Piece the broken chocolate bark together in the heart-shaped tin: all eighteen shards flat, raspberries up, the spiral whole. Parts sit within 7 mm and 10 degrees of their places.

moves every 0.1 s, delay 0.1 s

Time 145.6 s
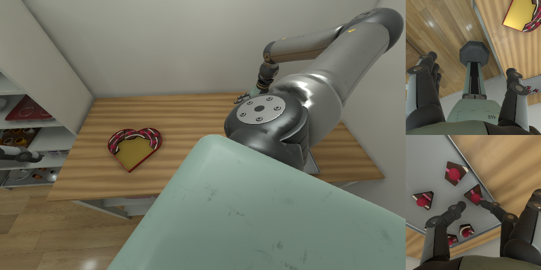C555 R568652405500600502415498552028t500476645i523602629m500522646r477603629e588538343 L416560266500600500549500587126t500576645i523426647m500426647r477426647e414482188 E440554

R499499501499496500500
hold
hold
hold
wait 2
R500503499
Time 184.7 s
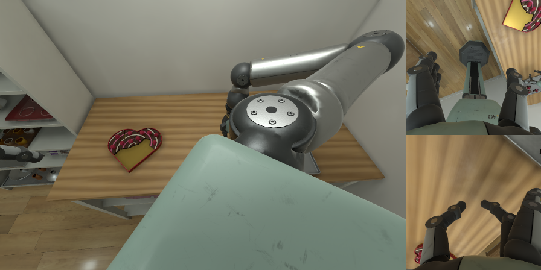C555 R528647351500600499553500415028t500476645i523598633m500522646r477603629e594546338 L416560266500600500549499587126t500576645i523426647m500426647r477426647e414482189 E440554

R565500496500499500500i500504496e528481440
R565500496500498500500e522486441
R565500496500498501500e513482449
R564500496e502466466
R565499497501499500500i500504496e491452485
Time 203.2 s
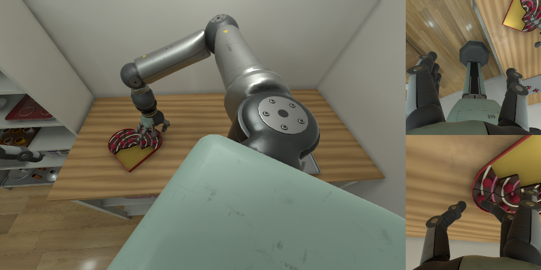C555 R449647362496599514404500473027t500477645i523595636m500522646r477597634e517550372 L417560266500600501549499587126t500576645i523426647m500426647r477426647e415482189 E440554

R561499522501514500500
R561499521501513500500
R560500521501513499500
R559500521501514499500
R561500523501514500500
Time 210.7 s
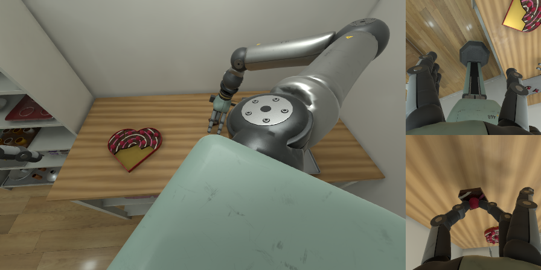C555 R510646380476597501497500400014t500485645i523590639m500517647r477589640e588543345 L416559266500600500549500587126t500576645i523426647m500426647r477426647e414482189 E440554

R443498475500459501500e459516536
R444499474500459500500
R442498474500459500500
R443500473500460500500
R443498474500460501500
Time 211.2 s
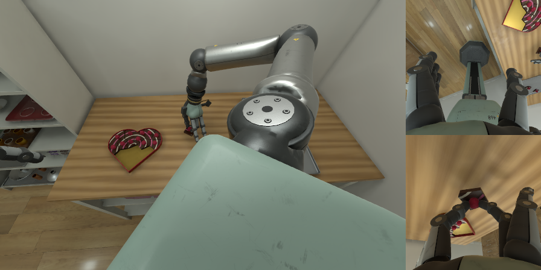C555 R479647365483597483568500427014t500485645i523590639m500517647r477589640e564552363 L416560266500600500549500587126t500576645i523426647m500426647r477426647e414482188 E440554

R443498474500460500500
R444498474500460500500e421509514
R442499472500459501500e415495508
R444498474500461501500e416483500
R448499476501464500500e418478491
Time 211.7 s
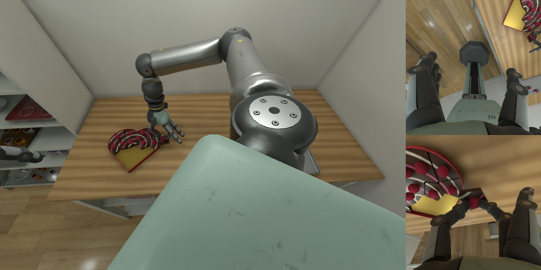C555 R449646350499597475600500495014t500485645i523590639m500517647r477589640e524557372 L417560266500600500549500587126t500576645i523426647m500426647r477426647e414482188 E440554

R456502480501469500500e428478484
R464506483500474501500e442486482
R477510489500483501500e461496485
R488513493500491501500e476504490 Le500500502
R495511496500496501500
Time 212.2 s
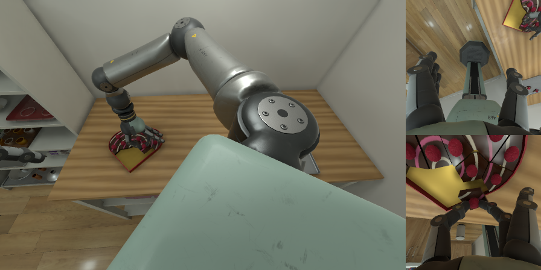C555 R430651342510597478591500541014t500485645i523590639m500517647r477589640e491550365 L417561266500600500549500587126t500576645i523426647m500426647r477426647e415483189 E440554

R500507499
R499501499
hold
hold
R501499499
hold
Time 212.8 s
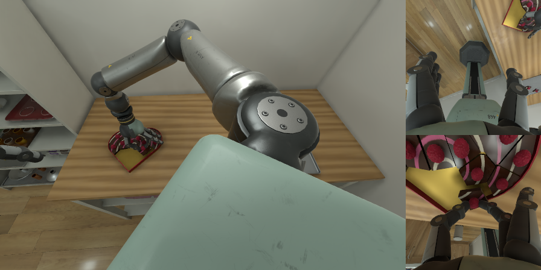C555 R429653341510597478590500543014t500485645i523590639m500517647r477589640e488550364 L417560266500600501549499587126t500576645i523426647m500426647r477426647e415482189 E440554

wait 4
R501499500
hold
hold
hold
R501500498501499500500
R502501498
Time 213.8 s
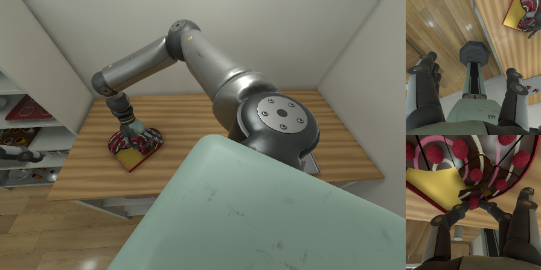C555 R429653342510597478590501543014t500485645i523590639m500517647r477589640e488550364 L417560266500600500549499587126t500576645i523426647m500426647r477426647e415482188 E440554

R502502498
R502504499
R501505499
R501504499
R502504500
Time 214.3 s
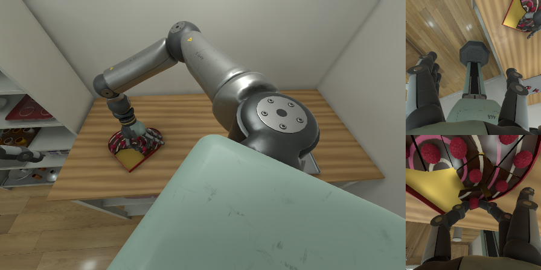C555 R429655341510597479590500544014t500485645i523590639m500517647r477589640e488551364 L417560266500600500549499587126t500576645i523426647m500426647r477426647e415482188 E440554

R503503501
R504503501
R504502501
R504502502
R504502502t500503499i500503498m500494498r500504497
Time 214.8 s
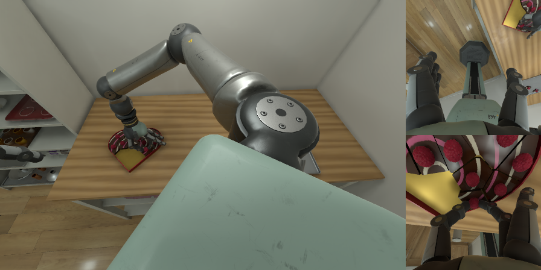C555 R431657342510597479590500544014t500485645i523590639m500517647r477589640e489552364 L417560266500600500549499587126t500576645i523426647m500426647r477426647e415482188 E440554

R503502501t500501499i500501499m500498499r500502499
Rt500499500i500499500m500501500r500501500
R500500499i500499501
Rt500499500m500501500
Rt500499500m500501500
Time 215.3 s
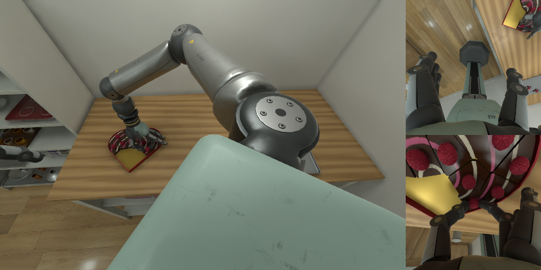C555 R431659343510597479590500544017t500484645i523590639m500518647r477588640e489553365 L417560266500600500549499587126t500576645i523426647m500426647r477426647e415482188 E440554

Rt500497500m500502500
Rr500501499
Rm500501500
R501498499t500499500m500499500
R501492499
R502484499t500498500i500505497m500500499r500507495
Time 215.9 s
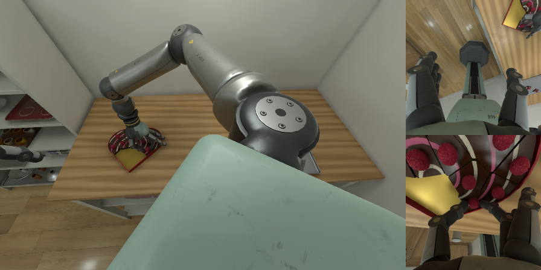C555 R431659343510597479590500544021t500481645i523590639m500520647r477585643e489553365 L417560266500600500549499587126t500576645i523426647m500426647r477426647e415482188 E440554

R509477499501502501500t500495500i500508494m500503500r500512492
R520474500501505501500t500496500i500509493r500511493
R537480503501511500500i500508494r500514489
R553488505502515500500r500508493
R562496506502517500500i500503497r500507494
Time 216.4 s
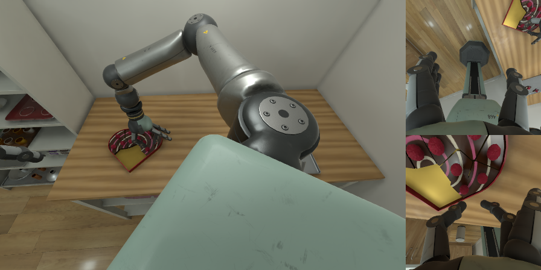C555 R440648345507598480593500536027t500477645i523599633m500522647r477595636e502548369 L417560266500600501549499587126t500576645i523426647m500426647r477426647e415482189 E440554

R562498505502518501500i500503497
R563499505502519500500i500504497
R562499504502518500500r500501499
R563500503503518499500i500503497
R563500502503518499500i500501499
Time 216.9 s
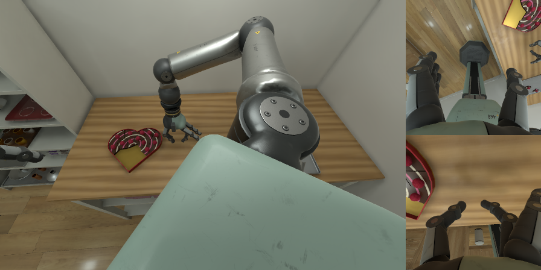C555 R473647349499598483600501502027t500477645i523602630m500522647r477602630e542551371 L417560266500600500549499587126t500576645i523426647m500426647r477426647e414482188 E440554

R561499502502518499500
R563500501502518499500
R561500500502518499500
R561500499502518499500e556489455
R562500499502518499500e548474452 Le499500502
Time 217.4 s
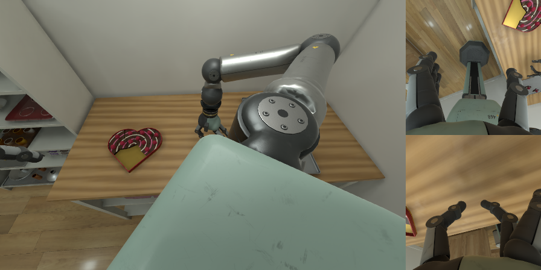C555 R507647351495599488595501468027t500477645i523603629m500522647r477602629e580555353 L416560266500600500549499587126t500576645i523426647m500426647r477426647e414482188 E440554

R563499500503518498500e542473449
R561498499503518498500e538481445
R560499498502518499500e532487443
R561500497501518498500e526489445
R562500496502518498500e520491445
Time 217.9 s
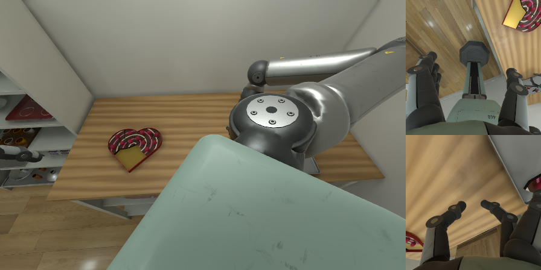C555 R541647352495600494578501438027t500477645i523603629m500522647r477602629e603544324 L416560266500600501549499587126t500576645i523426647m500426647r477426647e414482189 E440554

R561500495502518498500e514486450
R560500495501518498500e504470466
R560500495501518498500e496457479
R554500496502516498500e490456492
R547502497501513498500e489465501
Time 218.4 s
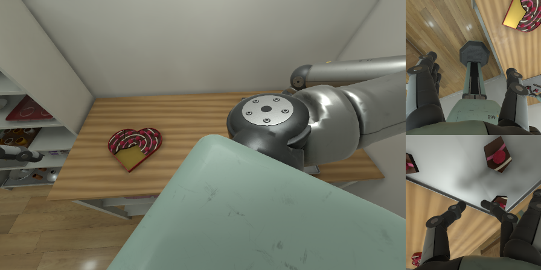C555 R575648351497600498553500415027t500477645i523603629m500522647r477602629e608531302 L416560266500600501549499587126t500576645i523426647m500426647r477426647e413482189 E440554

R538504497501510498500e490477507
R527507497501508498500e493485509
R518508497501506499500e494492513
R509507498e495496512
R504505499e496498510
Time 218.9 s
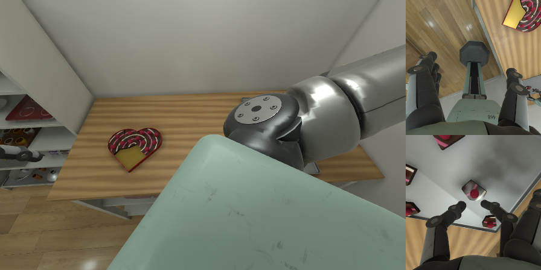C555 R594651350499600500537500407027t500477645i523603629m500522647r477602629e603518305 L416560266500600500549500587126t500576645i523426647m500426647r477426647e414482189 E440554

R500502499
R500500498500500499500
hold
hold
hold
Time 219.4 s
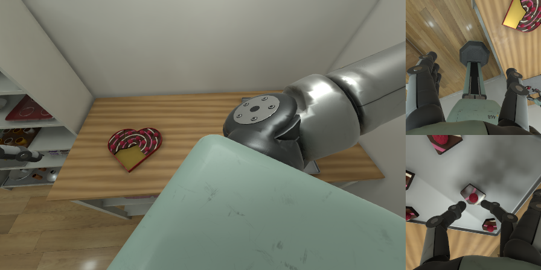C555 R595652350500600500536500407027t500477645i523603629m500522647r477602629e602517307 L416560266500600501549499587126t500576645i523426647m500426647r477426647e414482189 E440554

R501503500e499501506
R501507500e498502511
R501510500e498503512
R501510500t500502500m500498500e497504513
R501508499t500505500m500495500e497502511
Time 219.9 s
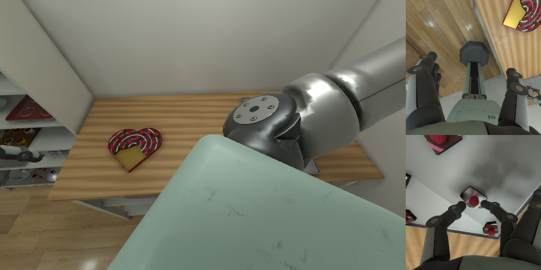C555 R595656350500600500536500407027t500477645i523603629m500522647r477602629e601518311 L416560266500600500549500587126t500576645i523426647m500426647r477426647e414482189 E440554

R500506499t500505500m500495500e496501511
R501503498t500505500m500495500e496499509
Rt500505500m500494500e496498508
R500500499t500505500m500494500
Rt500501500m500497499
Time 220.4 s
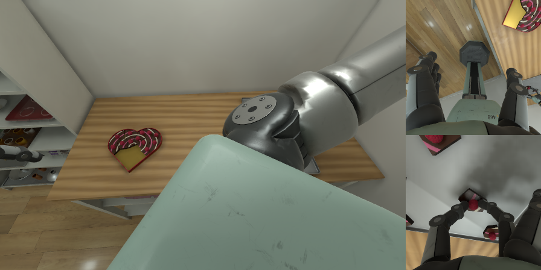C555 R595658350500600500536500407016t500482645i523603629m500516647r477602629e599518316 L416560266500600501549499587126t500576645i523426647m500426647r477426647e414482189 E440554

Rt500504498i500496503m500492496r500497503
Ri500494505r500494505
Rt500506498i500494505m500492497r500494505
R500498499i500494505r500494505e497498504
R500496499i500494505r500494505e494494507
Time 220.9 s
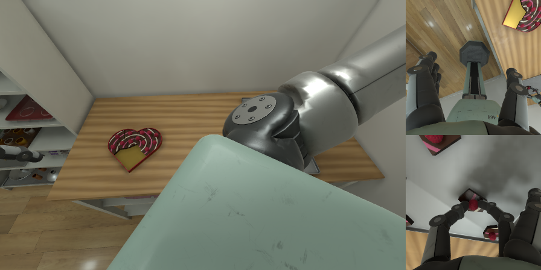C555 R595658350500600500536500407014t500483645i523597634m500515646r477597634e599518316 L416560266500600500549499587126t500576645i523426647m500426647r477426647e414482189 E440554

R500491499i500493505e491488508
R499485499i500496503r500499501e489483506
R492477499500501500500e489479499
R481472498500503500500
R463478497500504500500
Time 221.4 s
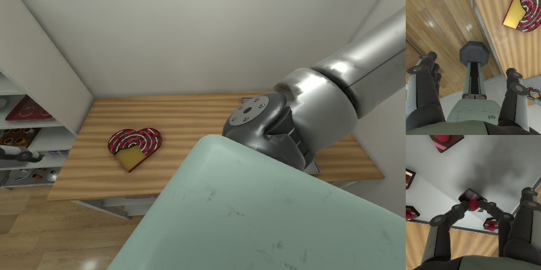C555 R592651350500600500535500406014t500483645i523591639m500516647r477593637e594511318 L416560266500600500549500587126t500576645i523426647m500426647r477426647e413482189 E440554

R447488496500505500500
R440495497500506500500
R437498497500507500500e495508519
R438499496500507500500e495514524
R437499496500506500500e493518530
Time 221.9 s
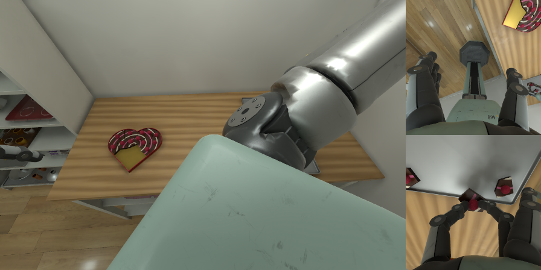C555 R562646348500600500524500403014t500483645i523591639m500516647r477594637e590507322 L416560266500600500549500587126t500576645i523426647m500426647r477426647e414482189 E440554

R439499496500506500500e489522535
R437499496500507500500e484528541
R438499497500507499500e480534545
R438500497501507499500e476542546
R437500497501507500500e471551545
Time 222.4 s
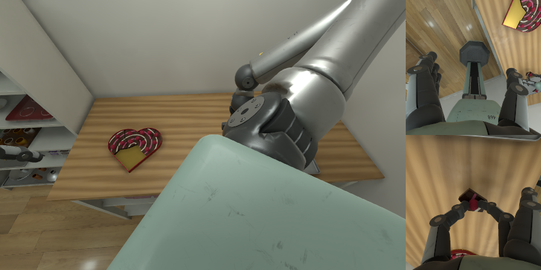C555 R528646346500600500513500401014t500483645i523591639m500516647r477594637e583520342 L416560266500600500549500587126t500576645i523426647m500426647r477426647e414482189 E440554

R436499496500507500500
R437499497501506500500
R440499496501506500500
R456499497501505500500
R472499497500503500500
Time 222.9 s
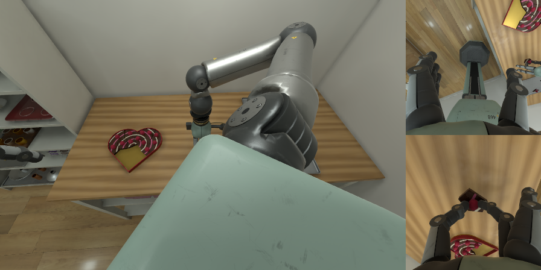C555 R494646344499600500500500400014t500483645i523591639m500516647r477594637e563551364 L416560266500600500549500587126t500576645i523426647m500426647r477426647e414482188 E440554

R480499497500502500500e476512509
R482500497501502500500e476503509
R479498499501502500500e473500509
R478498499501502499500e472499509
R468499498500503500500e462502508
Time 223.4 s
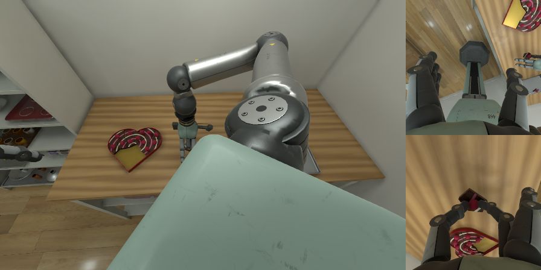C555 R483646344500600500496500400014t500483645i523591639m500516647r477594637e549559369 L417559266500600501549499587126t500576645i523426647m500426647r477426647e414482189 E440554

R451499497500505500500e446498510
R440499496500507500500e433490508
R437498496501507500500e429482503
R436498496501507500500e430477497
R436498497501507501500e433472489
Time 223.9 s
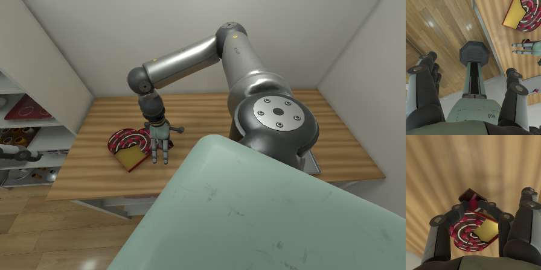C555 R454645342501600500486500401014t500483645i523591639m500516647r477594637e520554372 L417559266500600500549500587126t500576645i523426647m500426647r477426647e415481188 E440554

R437498497501506501500e436474484
R438498497501506501500e438481478
R438498496500506501500e444491476
R443499496500506501500e451502475
R450502496500505501500e458507476
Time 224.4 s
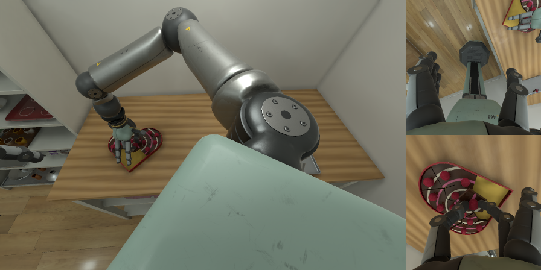C555 R420646340501600500474500403014t500483645i523591639m500516647r477594637e486544363 L417560266500600500549500587126t500576645i523426647m500426647r477426647e415482189 E440554

R460506497501504501500e464508476
R471510498501503501500
R483511499500502501500
R493511499
R499508499
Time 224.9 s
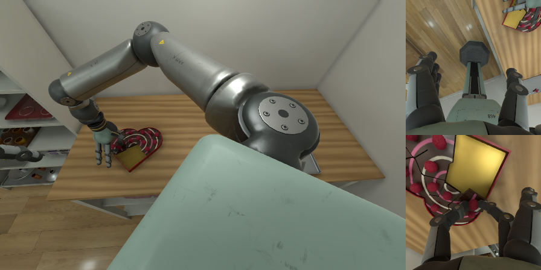C555 R403651339500600500468500405014t500483645i523591639m500516647r477594637e470547352 L417559266500600501549499587126t500576645i523426647m500426647r477426647e415482189 E440554

R501504499
hold
hold
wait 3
R501501499
R502503498
